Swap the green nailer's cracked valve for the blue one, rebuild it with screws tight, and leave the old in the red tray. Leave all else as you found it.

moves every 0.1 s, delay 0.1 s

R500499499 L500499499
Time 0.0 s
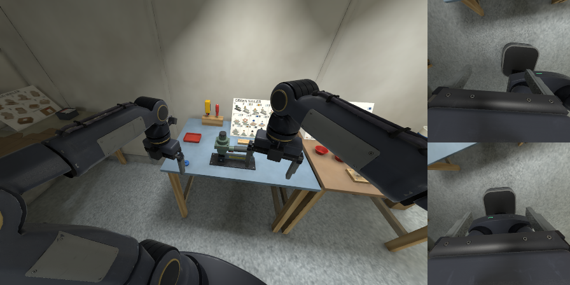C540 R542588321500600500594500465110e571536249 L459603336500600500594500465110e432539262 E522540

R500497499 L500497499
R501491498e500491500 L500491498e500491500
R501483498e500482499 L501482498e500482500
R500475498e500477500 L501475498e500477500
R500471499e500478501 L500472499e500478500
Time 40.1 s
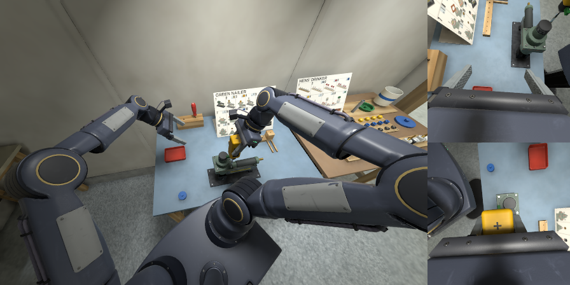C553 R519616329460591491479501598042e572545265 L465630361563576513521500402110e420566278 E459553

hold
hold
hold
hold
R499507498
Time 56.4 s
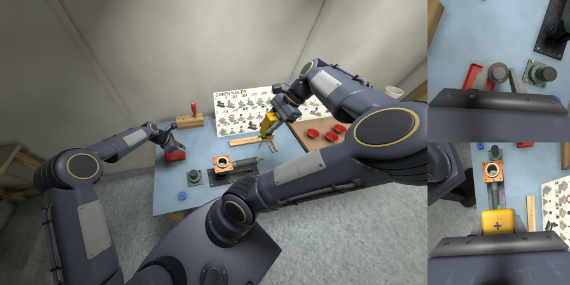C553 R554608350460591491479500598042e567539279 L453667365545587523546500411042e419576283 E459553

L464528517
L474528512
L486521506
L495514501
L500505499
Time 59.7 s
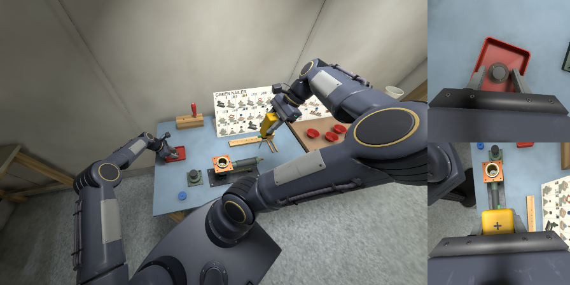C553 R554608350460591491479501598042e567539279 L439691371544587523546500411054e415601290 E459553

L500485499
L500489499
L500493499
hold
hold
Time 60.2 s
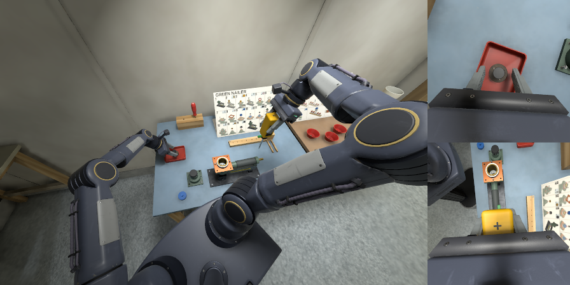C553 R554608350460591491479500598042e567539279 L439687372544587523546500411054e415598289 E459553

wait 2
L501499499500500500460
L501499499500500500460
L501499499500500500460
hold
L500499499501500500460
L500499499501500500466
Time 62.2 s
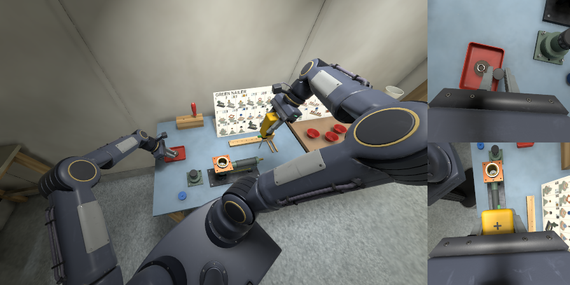C553 R554608350460591491479501598042e567539279 L441679358547587516531501405022e410586284 E459553

L503511445500517500500
L503514446500517500500
L502518450499516500500
L502522458499515500500
L502523472500511500500
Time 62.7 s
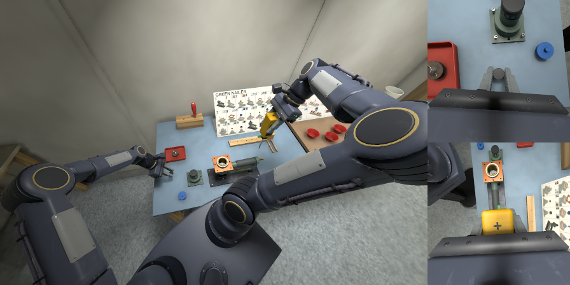C553 R554608350460591491479500598042e567539279 L443687331550587501502500400022e402581276 E459553

L501518487500505500500
L500513495
L499508498
L499504499
hold
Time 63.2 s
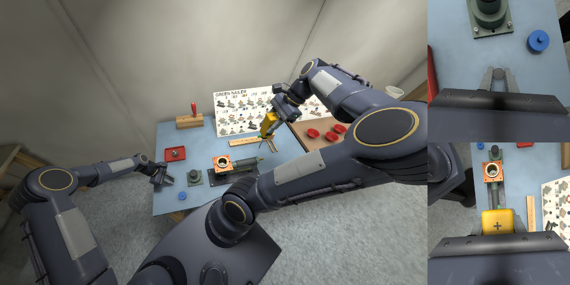C553 R554608350460591491479500598042e567539279 L443695326550587497495500400022e400586276 E459553

L500500499
hold
L500500499500500500514
hold
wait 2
L500498499501500500497
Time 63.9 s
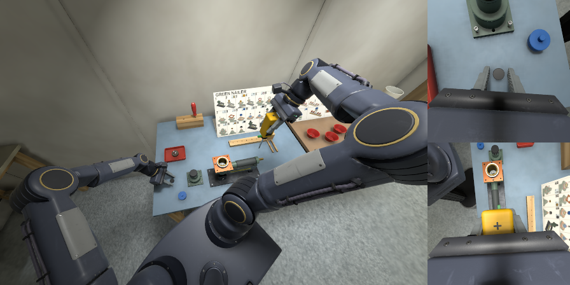C553 R554608350460591491479501598042e567539279 L443695326550587497495500400036e400587276 E459553

L500492499
L500484500500499500500
L500477509500496500500
L499474521500492500500
L497478537500486500500
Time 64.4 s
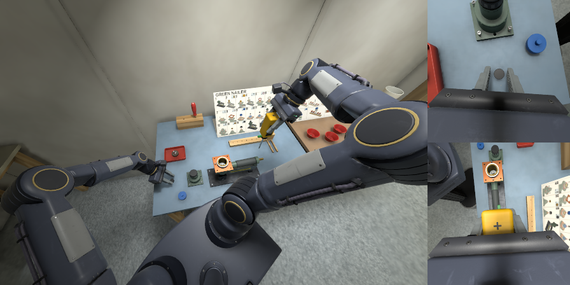C553 R554608350460591491479500598042e567539279 L443690328550587499497500400033e400583275 E459553

L496485549500483500500
L496491556500482499500
L496495556500482499500
L496499555501482500500
L496501552501482501500
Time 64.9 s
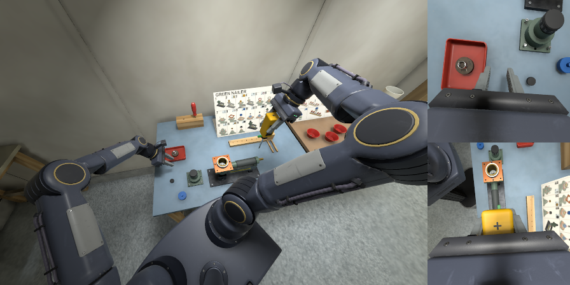C553 R554608350460591491479500598042e567539279 L441682353549587512526499403033e407586281 E459553

L497502540501486501500
L498502525501491500500
L499502512
hold
hold
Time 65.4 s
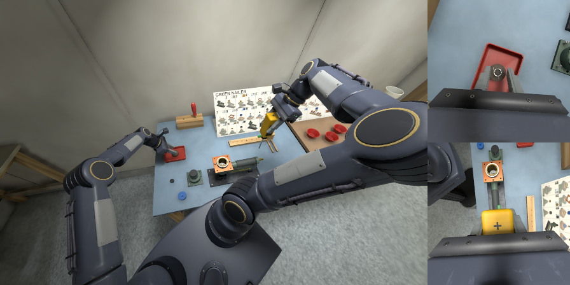C553 R554608350460591491479501598042e567539279 L439684371545587522545500411033e415596289 E459553

hold
L500505499
L500511499500499500500
L500514499
L500511499
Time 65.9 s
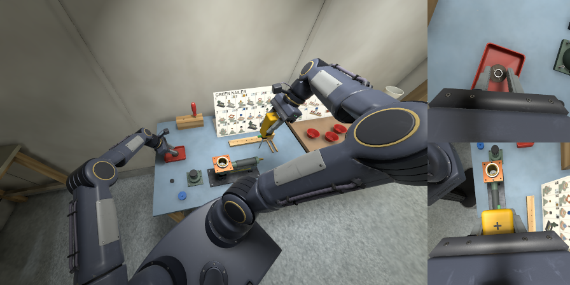C553 R554608350460591491479500598042e567539279 L439686371545587523545500411033e415598289 E459553

L500506499
hold
hold
L500499498500500500467
hold
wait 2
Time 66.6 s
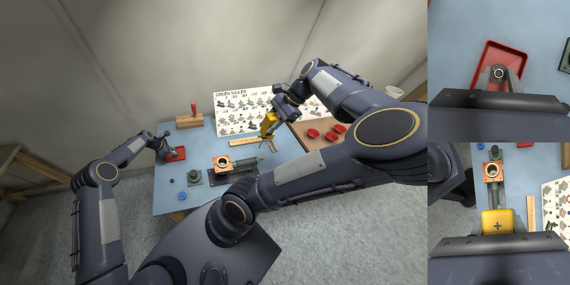C553 R554608350460591491479500598042e567539279 L439689372544587523546500411033e415600289 E459553

hold
hold
hold
hold
L500494499
L500488498
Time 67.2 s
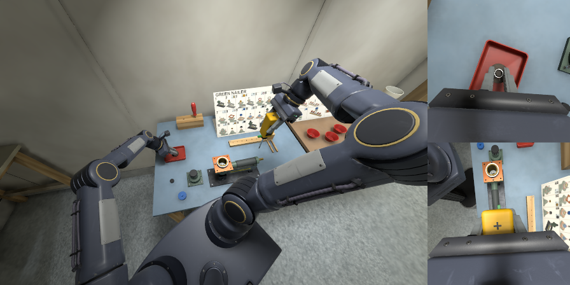C553 R554608350460591491479501598042e567539279 L439689372544587523546500411018e415600289 E459553

L501480494500502500500
L503476486500506500500e499477494
L509477471500511500500
L514481456500515500500
L516488446500518500500
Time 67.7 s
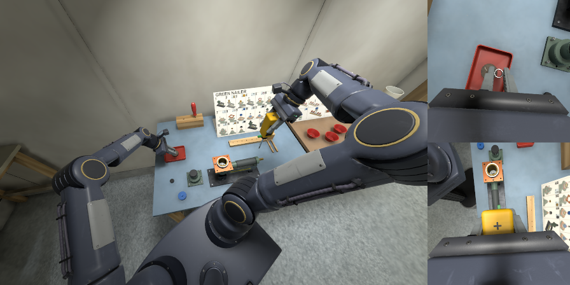C553 R554608350460591491479501598042e567539279 L443678361547587517533500406018e412586284 E459553

L516493443500518500500
L517497441499519500500
L518498440499519500500
L517499441499519499500
L516499441500519499500
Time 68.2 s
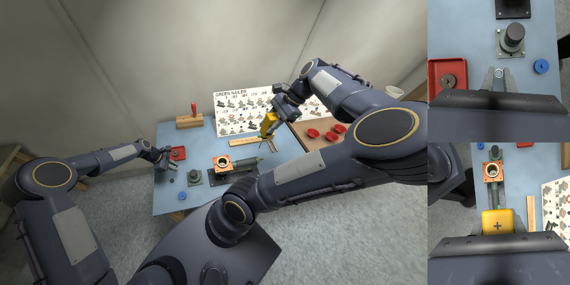C553 R554608350460591491479501598042e567539279 L452677331550587500501500400018e406574275 E459553

L516501443500518500500
L516505445500517500500
L513513452499516500500
L509520464499513500500e502506506
L505520480500508500500
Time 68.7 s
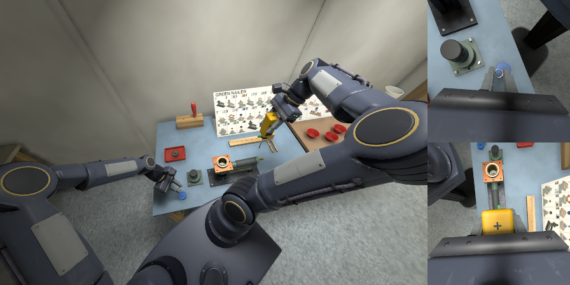C553 R554608351460591491479500598042e566539280 L459680308548587487474500403018e404570271 E459553

L502513492
L500506497
L499502499500500500500
hold
L500499499
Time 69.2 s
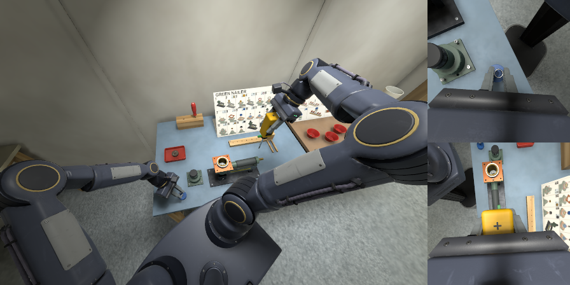C553 R554608350460591491479501598042e567539279 L460686305547587485469500405018e405573273 E459553

hold
L500501501
L500505502
L500507501
L500508500
L500507499
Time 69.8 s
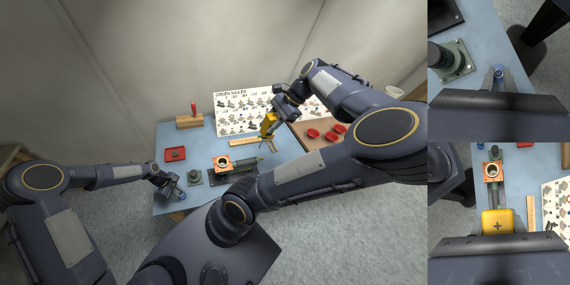C553 R554608350460591491479500598042e567539279 L460687306548587485469500405018e405575274 E459553

L500506499
L500504499
hold
hold
L500500499500500500515
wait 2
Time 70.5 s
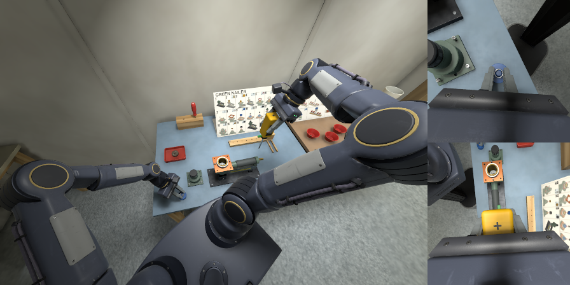C553 R554608350460591491479500598042e567539280 L460690306548587484469500405018e405577276 E459553

hold
hold
hold
L500498499
L500492499
L499486499500500500503
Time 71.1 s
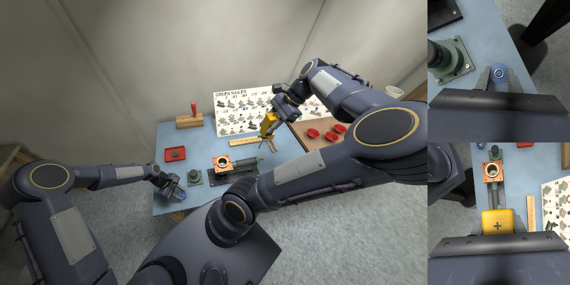C553 R554608350460591491479501598042e567539279 L461690306548587485469500405033e405577276 E459553

L496482503500498500500
L492483509500495500500
L483491521500492500500
L474500530500489500500
L469507536500487500500
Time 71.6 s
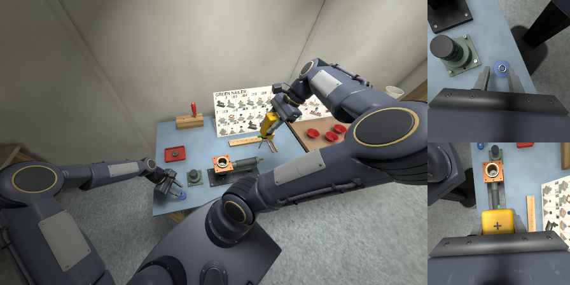C553 R554608351460591491479500598042e566539280 L455683312548587489477500403036e403575273 E459553

L470510534500487500500
L478509525501490500500
L485507517501493500500
L493503508
hold
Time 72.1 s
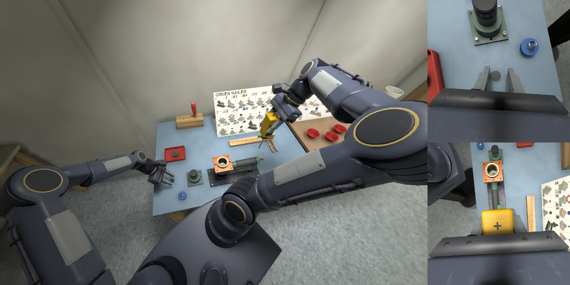C553 R554608350460591491479500598042e567539279 L443688326550587497495500400036e400581274 E459553

hold
hold
L499502498
L499505499
L499511499
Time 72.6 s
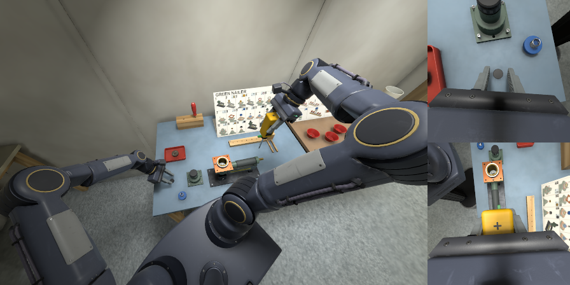C553 R554608350460591491479500598042e567539279 L443689326550587498495500400036e399582274 E459553

L499514499e502509506
L499513499
L500509499
L500505498
hold
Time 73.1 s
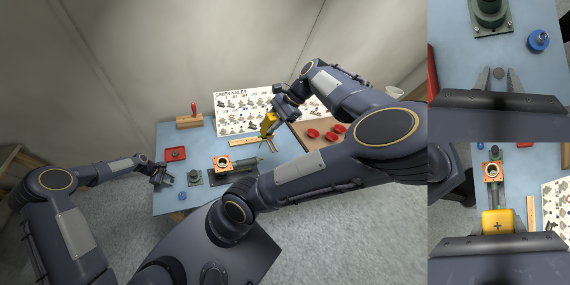C553 R554608350460591491479500598042e567539279 L443695326550587498495500400036e400586276 E459553

hold
L500499499500500500464
hold
hold
hold
hold
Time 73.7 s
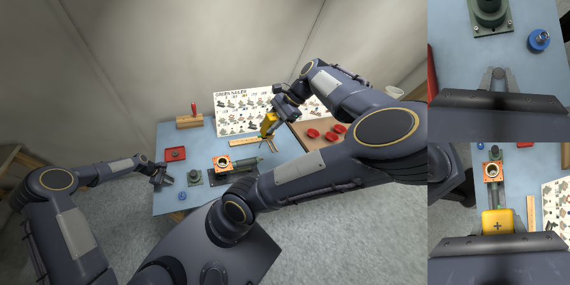C553 R554608350460591491479500598042e567539279 L443695326550587497495500400023e400586276 E459553

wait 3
L500491498
L502483496500501500500
L510475487500505500500
L520472475500510500500
L529472465500513500500
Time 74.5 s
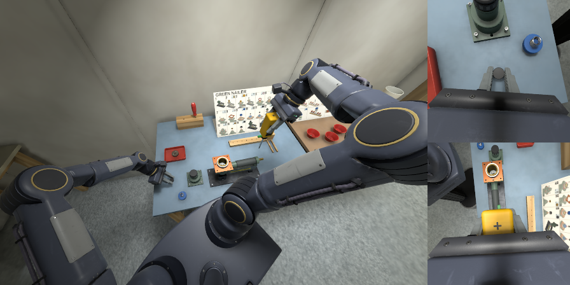C553 R554608350460591491479501598042e567539279 L446688323550587495491500400022e401578273 E459553

L532478461500513500500
L529490464500512500500
L522501471500510500500
L513507482
L505509492500502499500
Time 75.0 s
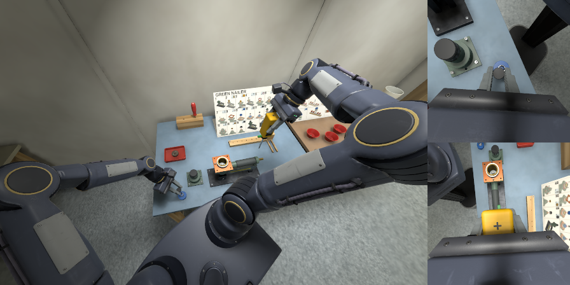C553 R554608351460591491479500598042e566539280 L459681307547587486471500404022e405571272 E459553

L501506498
L500502499500500500500
hold
hold
L499502499
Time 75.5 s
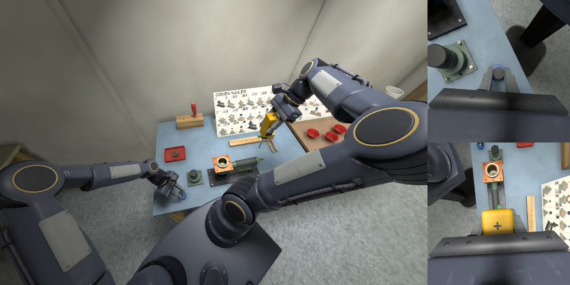C553 R554608350460591491479501598042e567539279 L461684306547587485470500405022e405573273 E459553

L499505499
L500507499
L500506499
L500506498
L500505498
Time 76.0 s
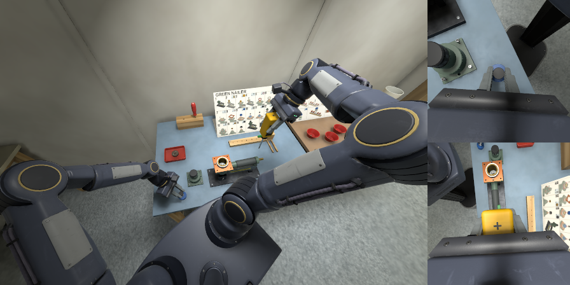C553 R554608350460591491479500598042e567539279 L460687306547587485470500405022e404575274 E459553

L500503499
L500501499
hold
hold
L500500499500500500536
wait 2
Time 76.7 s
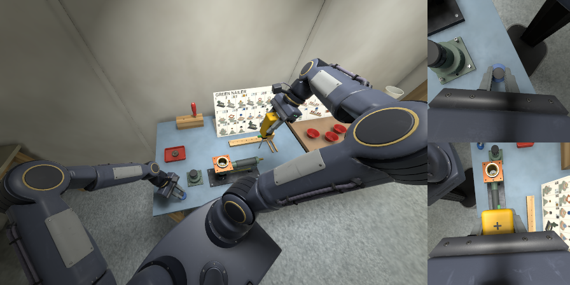C553 R554608350460591491479500598042e567539280 L460688306548587485470500405022e404576275 E459553

hold
hold
hold
hold
hold
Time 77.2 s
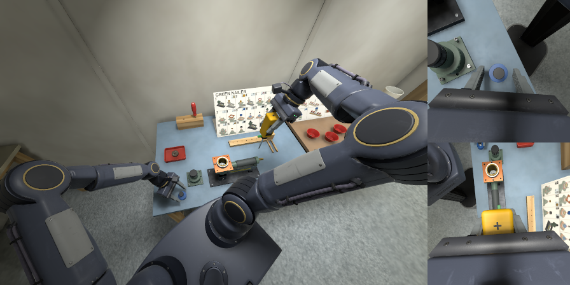C553 R554608350460591491479501598042e567539280 L460688306547587485470500405058e404576275 E459553

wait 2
L500505498
L500511498
L500513499
L500511499
L500506499
hold
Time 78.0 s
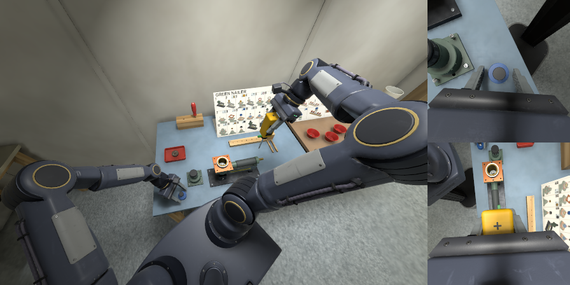C553 R554608350460591491479500598042e567539279 L461693306548587485470500405058e404579277 E459553

L499500499
L499500499500500500460
L500500499500500500460
L500499499500500500460
hold
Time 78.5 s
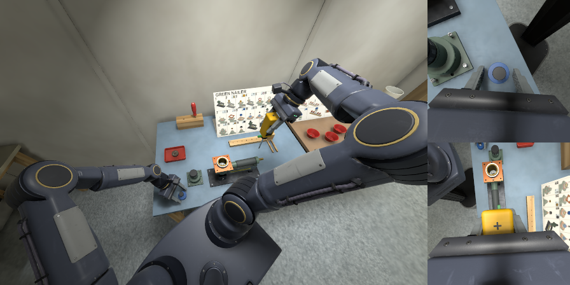C553 R554608350460591491479500598042e567539279 L461694306547587485470500405058e404580277 E459553

hold
L500499498500500500460
L500499498500500500490
L500499499501500500490
L500500499501500500490
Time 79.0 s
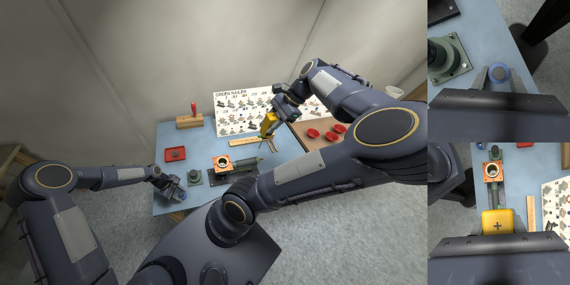C553 R554608350460591491479501598042e567539279 L460693305547587485470500405042e404580277 E459553

hold
hold
L500499499
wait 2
L500491499e504492499
L502481500
L511467505
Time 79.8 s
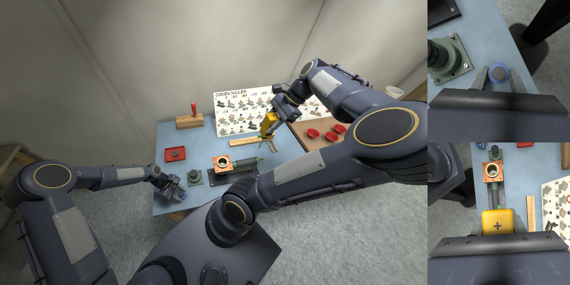C553 R554608350460591491479500598042e567539279 L461690306547587485470500405042e405577276 E459553

L522459510
L530456516
L534458519
L536460519
L538459519
